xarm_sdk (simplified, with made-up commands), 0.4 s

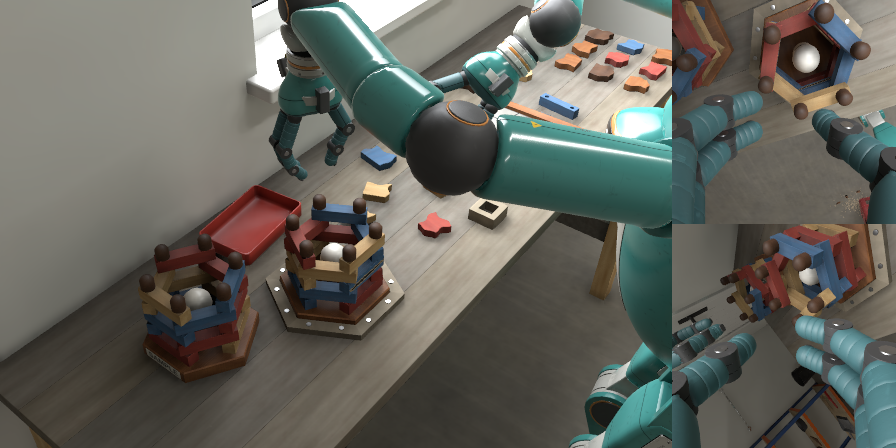R 429 105 272, 50 60 -63, -62 -25 -74, 27, tips 0 -28 146, 12 16 147, -12 16 147. L 545 263 280, 0 1 -100, -55 -83 -1, 34, tips 0 28 146, 12 -23 147, -12 -23 147. Base. Camera 81 1032 924, 37 -67 -65, -88 -48 0
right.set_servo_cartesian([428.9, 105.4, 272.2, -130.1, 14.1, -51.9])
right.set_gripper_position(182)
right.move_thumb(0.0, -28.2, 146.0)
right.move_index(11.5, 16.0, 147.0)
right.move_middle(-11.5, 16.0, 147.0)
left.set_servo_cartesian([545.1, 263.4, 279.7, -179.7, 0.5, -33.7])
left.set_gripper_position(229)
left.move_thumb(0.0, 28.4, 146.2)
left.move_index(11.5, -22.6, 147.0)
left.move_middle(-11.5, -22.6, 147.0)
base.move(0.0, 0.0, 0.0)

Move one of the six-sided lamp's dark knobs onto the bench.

right.set_servo_cartesian([436.4, 123.2, 252.1, -120.6, -0.1, -39.8])
right.set_gripper_position(0)
right.move_thumb(0.0, -4.2, 139.0)
right.move_index(11.5, 0.6, 141.1)
right.move_middle(-11.5, 0.6, 141.1)
left.set_servo_cartesian([565.5, 253.5, 254.2, -179.5, 0.4, -39.0])
left.set_gripper_position(179)
left.move_thumb(0.0, 23.0, 146.0)
left.move_index(11.5, -21.4, 145.8)
left.move_middle(-11.5, -21.4, 145.8)
base.move(-0.2, 0.1, 0.0)
